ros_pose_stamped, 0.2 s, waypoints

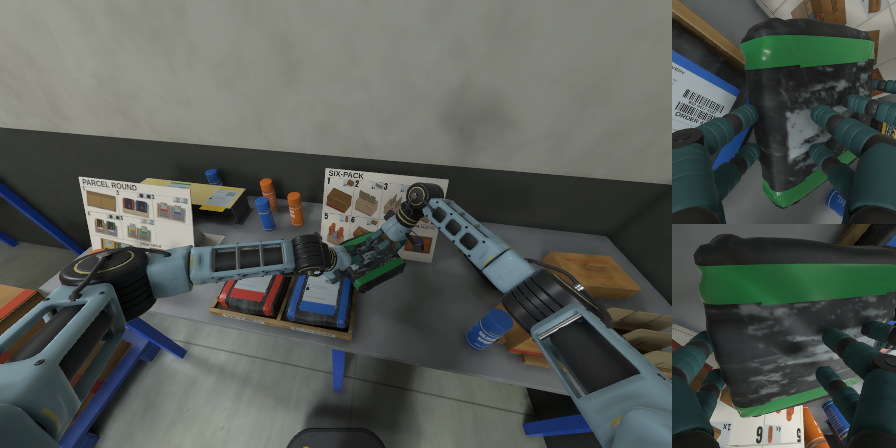R 578 -133 990, -2 39 -92, -52 78 34, 81, tips 19 -59 130, 19 38 132, -19 36 132, -19 -59 130. L 525 -38 984, 43 -44 -79, 30 -75 59, 40, tips 19 29 131, 19 -28 130, -19 -28 131, -19 30 131. Base. Head 0 44. Camera 138 -1 1529, 72 0 -70, 0 -100 0
right_pose: {position: {x: 0.5782, y: -0.1333, z: 0.9899}, orientation: {x: -0.267, y: 0.943, z: 0.195, w: 0.045}}
right_gripper: {position: 0.0808}
right_thumb: {thumb_x: 0.0186, thumb_y: -0.0586, thumb_z: 0.1296}
right_index: {index_x: 0.0186, index_y: 0.0384, index_z: 0.1316}
right_middle: {middle_x: -0.0186, middle_y: 0.0361, middle_z: 0.1319}
right_ring: {ring_x: -0.0186, ring_y: -0.0589, ring_z: 0.1297}
left_pose: {position: {x: 0.5246, y: -0.0378, z: 0.9843}, orientation: {x: 0.921, y: 0.214, z: 0.169, w: 0.279}}
left_gripper: {position: 0.0403}
left_thumb: {thumb_x: 0.0187, thumb_y: 0.0288, thumb_z: 0.1309}
left_index: {index_x: 0.0186, index_y: -0.0277, index_z: 0.1304}
left_middle: {middle_x: -0.0186, middle_y: -0.0283, middle_z: 0.1307}
left_ring: {ring_x: -0.0186, ring_y: 0.0303, ring_z: 0.1312}
base: {forward: 0.0000, left: 0.0000, turn_left: 0.000}
head: {pan: 0.001, tilt: 0.767}

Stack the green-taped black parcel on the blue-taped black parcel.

right_pose: {position: {x: 0.5750, y: -0.1259, z: 0.9902}, orientation: {x: -0.269, y: 0.940, z: 0.203, w: 0.043}}
right_gripper: {position: 0.0495}
right_thumb: {thumb_x: 0.0186, thumb_y: -0.0390, thumb_z: 0.1316}
right_index: {index_x: 0.0186, index_y: 0.0304, index_z: 0.1311}
right_middle: {middle_x: -0.0186, middle_y: 0.0315, middle_z: 0.1314}
right_ring: {ring_x: -0.0186, ring_y: -0.0334, ring_z: 0.1317}
left_pose: {position: {x: 0.5271, y: -0.0439, z: 0.9876}, orientation: {x: 0.918, y: 0.211, z: 0.171, w: 0.289}}
left_gripper: {position: 0.0268}
left_thumb: {thumb_x: 0.0187, thumb_y: 0.0295, thumb_z: 0.1313}
left_index: {index_x: 0.0186, index_y: -0.0130, index_z: 0.1273}
left_middle: {middle_x: -0.0186, middle_y: -0.0111, middle_z: 0.1276}
left_ring: {ring_x: -0.0186, ring_y: 0.0287, ring_z: 0.1312}
base: {forward: -0.0001, left: -0.0004, turn_left: 0.001}
